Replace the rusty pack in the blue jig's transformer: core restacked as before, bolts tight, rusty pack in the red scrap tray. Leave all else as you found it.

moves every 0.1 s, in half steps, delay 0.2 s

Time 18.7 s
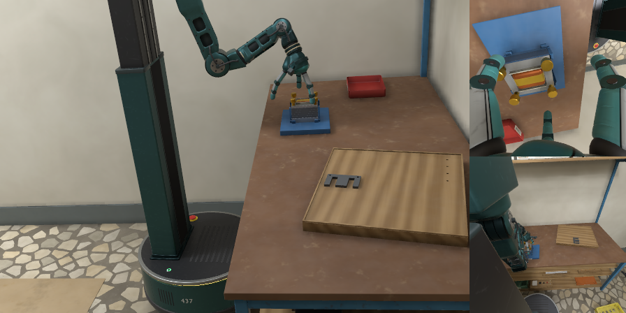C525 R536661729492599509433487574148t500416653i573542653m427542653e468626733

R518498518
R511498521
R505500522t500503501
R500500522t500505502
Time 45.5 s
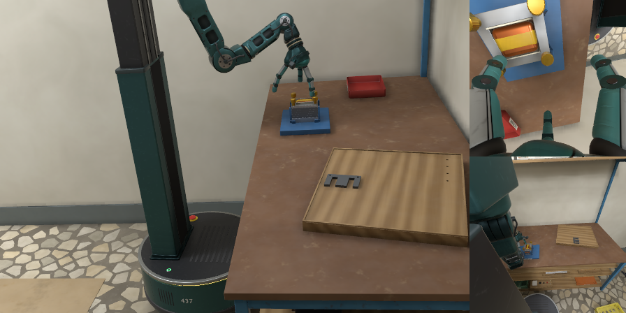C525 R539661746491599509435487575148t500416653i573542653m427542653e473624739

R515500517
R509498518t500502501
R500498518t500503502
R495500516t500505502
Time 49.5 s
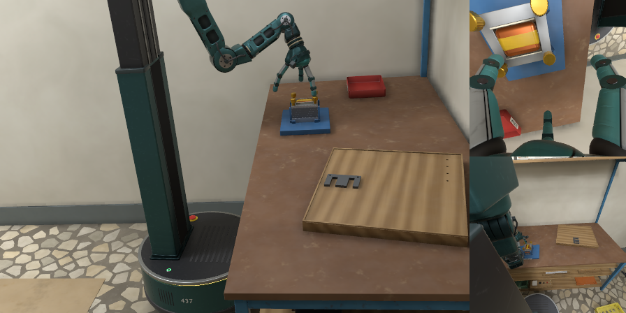C525 R540660746492599510434487574148t500412651i573542653m427542653e474624739

R508498516t500501501
R505498518t500503501
R499500516t500505502
R495500516t500506502
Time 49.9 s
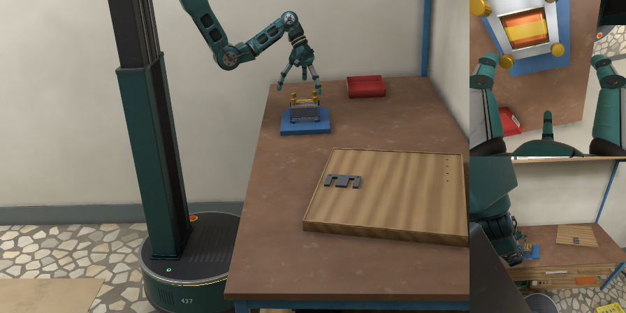C525 R543660749492599509433488574148t500409650i573542653m427542653e476623740

R495500516t500507503
R503500514t500507503
R497500513t500506502
R482498513t500502501
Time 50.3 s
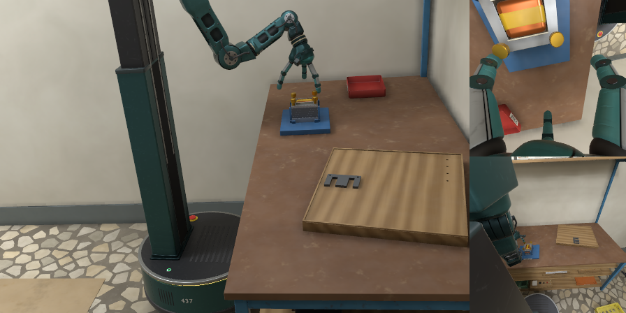C525 R543660753492599509433488573148t500415652i573542653m427542653e476622742

R468500512t500499500
R468502507t500498499
R469502505
R466502504
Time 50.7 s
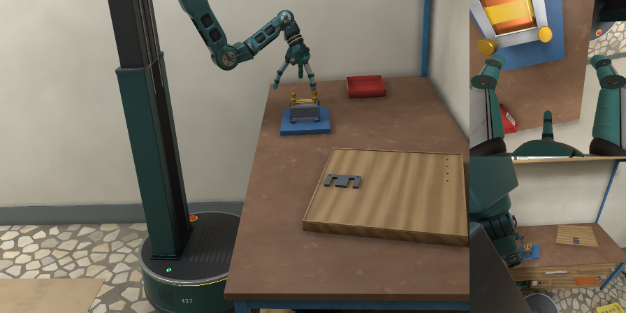C525 R538660755492599509433488574148t500417653i573542653m427542653e473624742

R462504504
R459504503
R459502503
R461502502
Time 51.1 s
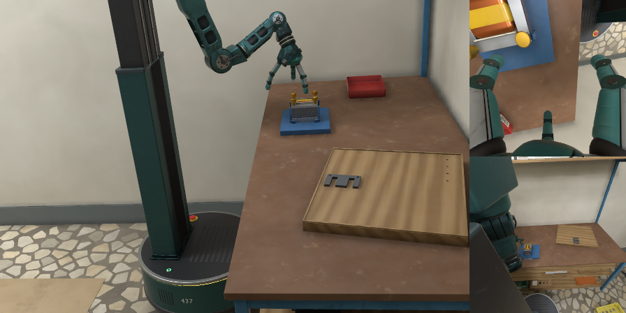C525 R530661756492599509433488574148t500416652i573542653m427542653e466626740

R463504503
R468504503
R479502502
hold
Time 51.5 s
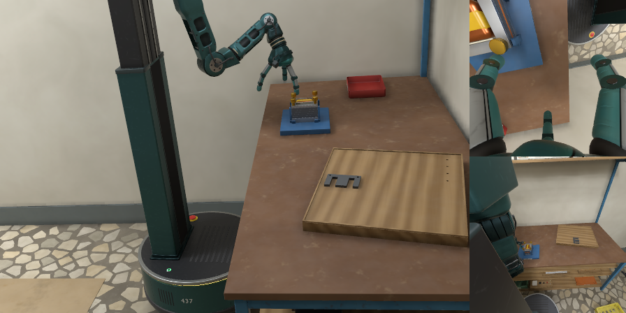C525 R522661756492599509433488574148t500416652i573542653m427542653e460627739

hold
hold
R489500496
R480500492
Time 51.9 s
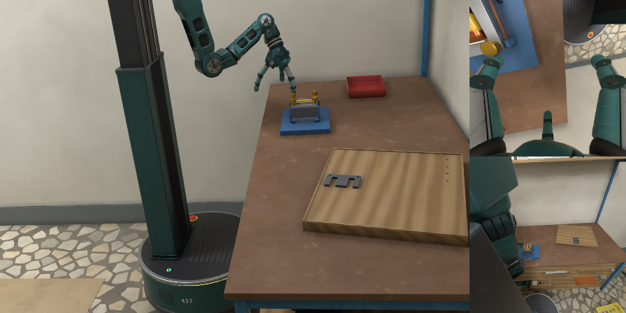C525 R521661757492599509433488574148t500416652i573542653m427542653e459627738

R477500485
R481500480t500499500
R492500479t500498500
R499500480
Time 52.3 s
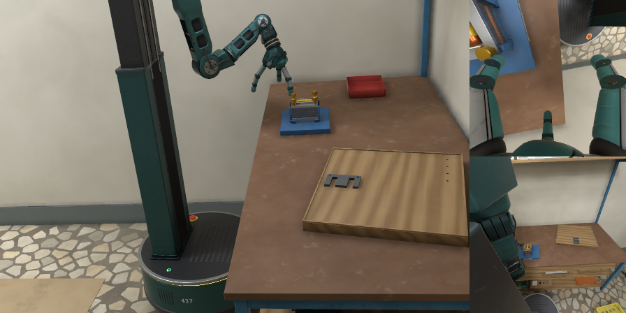C525 R517661754492599509433488573148t500418653i573542653m427542653e455628736

R504500480t500495499
R511500481t500493498
R517500485t500491497
R521500489t500491496
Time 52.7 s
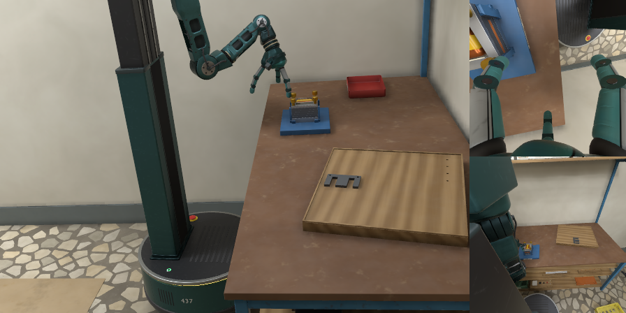C525 R517661751491599509434487574148t500421655i573542653m427542653e454628736

R525500496t500490496
R529500504t500491496
R526498512t500494497
R517498516t500499499
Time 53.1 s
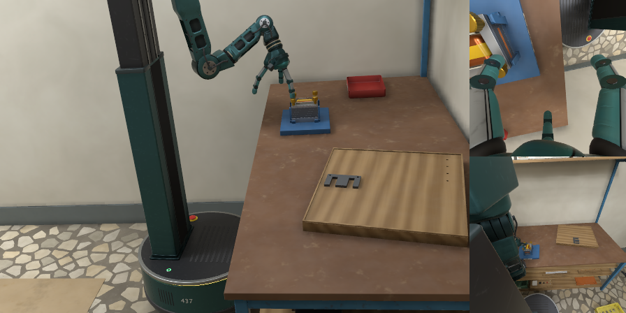C525 R521661749491599509435487574148t500411651i573542653m427542653e457628736

R506500517t500502501
R500500518t500503502
R496500518t500506503
R491500518t500508503
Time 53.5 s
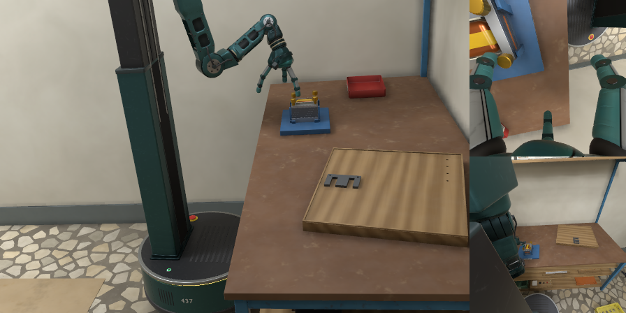C525 R523661752492599509434488574148t500407649i573542653m427542653e460627738

R485500514t500511504
R479500511t500513505
R473500505t500514505
R471500496t500513505
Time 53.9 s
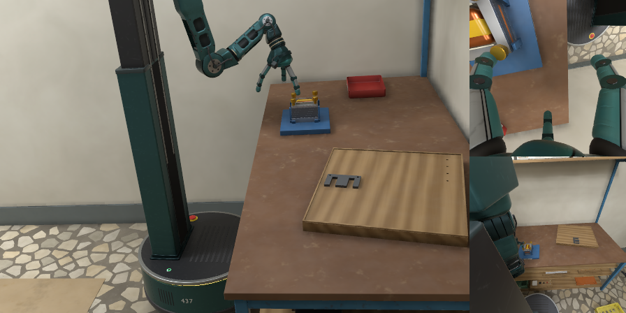C525 R522661755492599509432488573148t500409650i573542653m427542653e459628738

R474502488t500508503
R480502483t500502501
R494500483t500496499
R500500482t500494498
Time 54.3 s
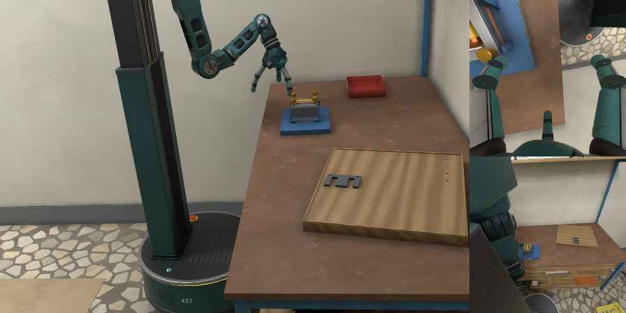C525 R517661754492599509433488573147t500422655i573542653m427542653e455628736

R505500484
R509500482t500493498
R516500483t500491497
R523500488t500489496
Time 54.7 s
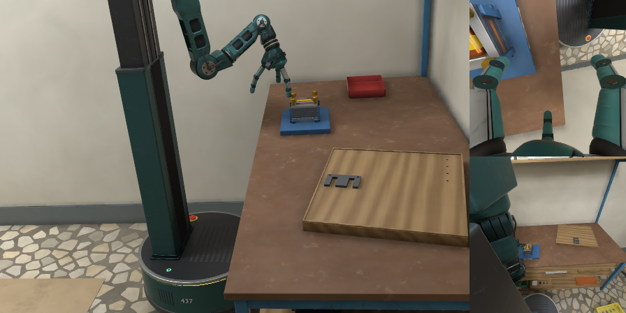C525 R517661751491599509434487574147t500423655i573542653m427542653e454628736

R528500497t500489496
R527500504t500489496
R524498512t500493497
R515500517t500499499
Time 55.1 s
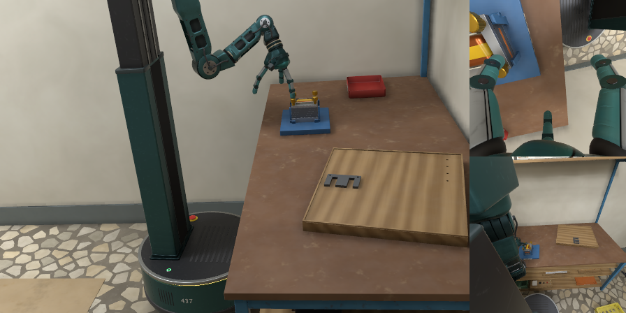C525 R521661749492599509435487575148t500411651i573542653m427542653e457628736

R506500517t500502500
R500498518t500504502
R496498518t500506503
R490500516t500507503
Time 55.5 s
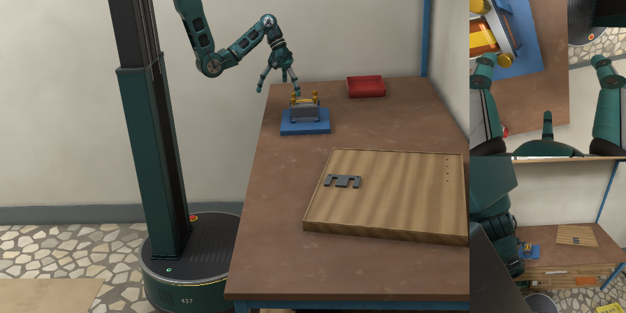C525 R523661753492599509434488574148t500408649i573542653m427542653e460627738

R482502513t500510504
R476500510t500511505
R472500503t500513505
R472502494t500514505
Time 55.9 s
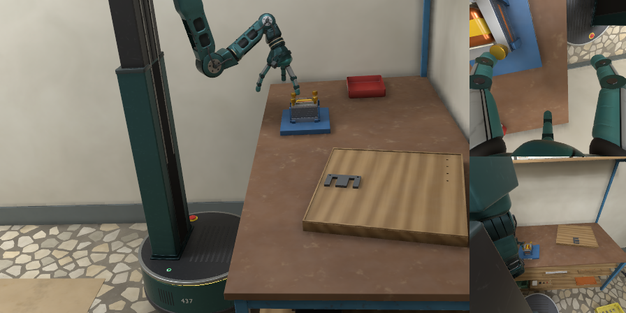C525 R522661756493599509432488573148t500408649i573542653m427542653e458628738

R475502486t500509503
R479502481t500504501
R493500481t500496499
R500502482t500494498
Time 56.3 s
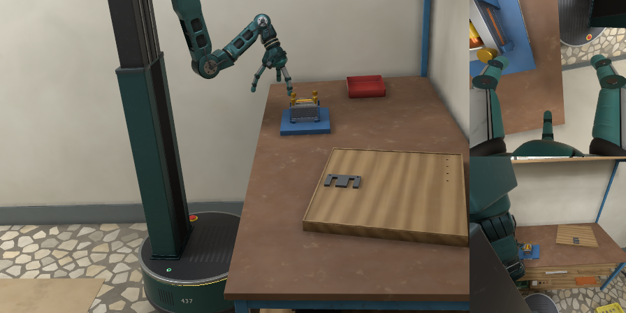C525 R517661754492599509433488573147t500422655i573542653m427542653e455628736

R505500484
R511498486t500493498
R518498487t500492497
R523498488t500491497
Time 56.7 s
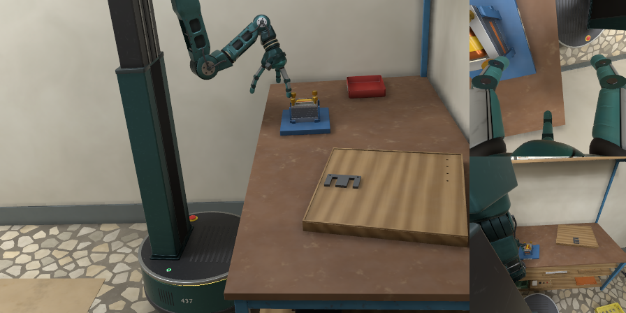C525 R517661751491599509434487574147t500422654i573542653m427542653e455628736

R527500495t500489496
R528500506t500490496
R523498515t500493497
R513498518t500499499
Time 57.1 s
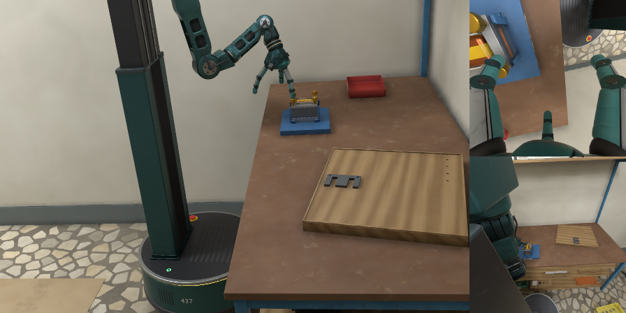C525 R521661749491599510434487574148t500411651i573542653m427542653e458628736

R505500518t500502501
R500500518t500504502
R495500516t500506503
R490500516t500508504
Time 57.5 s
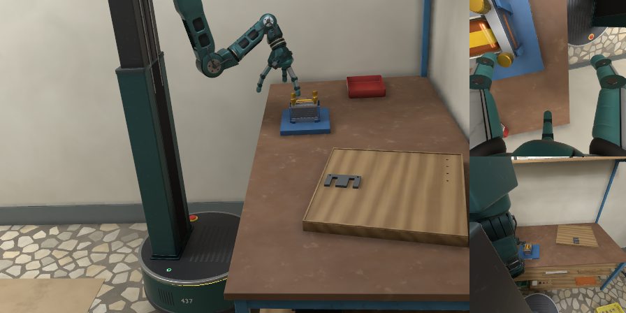C525 R523661753492599509434488574148t500408649i573542653m427542653e460627738

R482500513t500510504
R476500510t500512505
R472500503t500513505
R471500492t500513505
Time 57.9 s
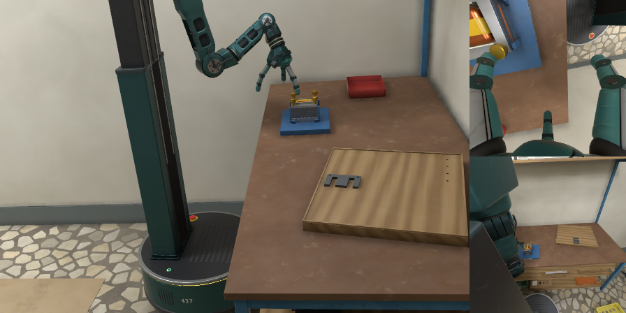C525 R522661756493599509432488573148t500409650i573542653m427542653e459628738

R476502483
R484502481t500501500
R494500483t500496498
R501500484t500494498
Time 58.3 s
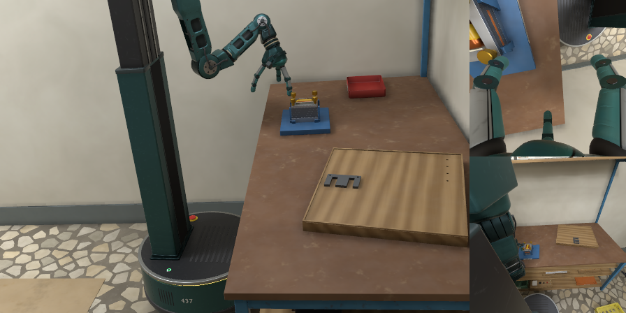C525 R517661754492599509433488573148t500422655i573542653m427542653e455628736

R508500485
R512500485t500493498
R518500487t500491497
R522498491t500490497
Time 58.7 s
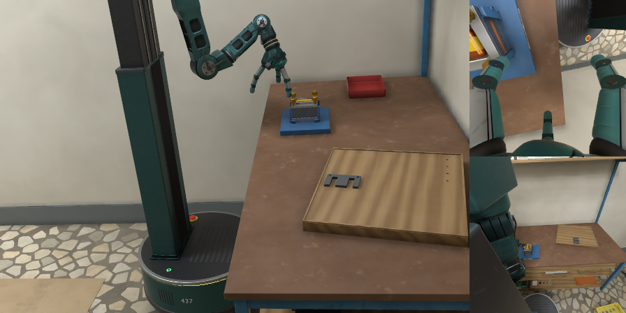C525 R517661750491599509434487574147t500422655i573542653m427542653e455628736

R526498498t500489496
R528498506t500490496
R525498514
R513500518
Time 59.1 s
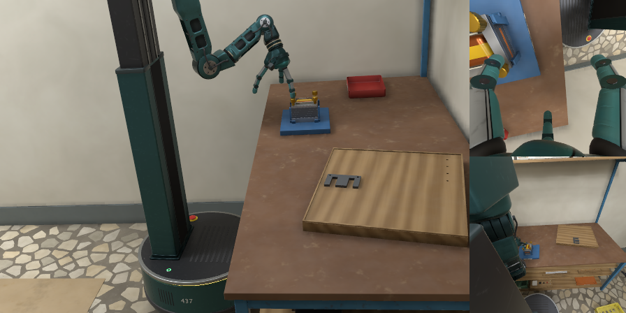C525 R521661749491599510435487574148t500411651i573542653m427542653e458628736

R505500518t500502501
R499500516t500504501
R493500517t500506502
R488500517t500508503
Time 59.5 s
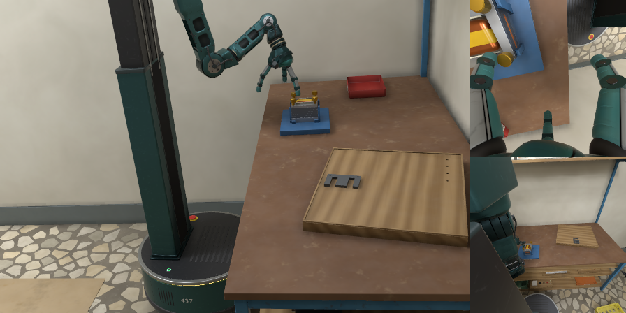C525 R523661753492599509434488574148t500408649i573542653m427542653e460627738

R482500513t500510504
R478500509t500512505
R479500504t500514506
Rt500513505
